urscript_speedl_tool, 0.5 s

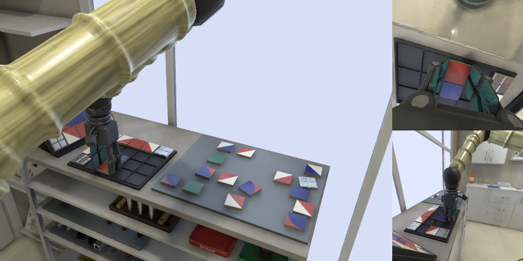R -266 600 841, 0 100 0, -90 0 44, 48. Camera 630, 0 50 87, 100 -1 0

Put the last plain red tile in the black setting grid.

speedl(in_tool([0.001, 0.001, -0.006, 0.00, 0.00, 0.00]), a=5)
rq_move(124)
